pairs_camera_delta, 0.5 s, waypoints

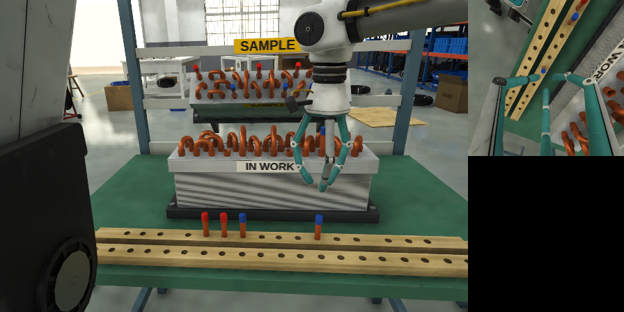R 179 53 617, 3 93 36, 9 -36 93, 31, tips 0 -22 200, 19 11 199, -19 11 200. Base. Camera 405, -3 -93 -36

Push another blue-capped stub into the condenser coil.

position x=+3 y=+79 z=+21 rotation rx=+0.1 ry=-0.1 rz=+0.1 grip=+1 thumb thumb_x=+0 thumb_y=+0 thumb_z=-1 index index_x=+0 index_y=+0 index_z=+0 middle middle_x=+0 middle_y=+1 middle_z=+0 | base forward=+0 left=+0 turn_left=+0.0
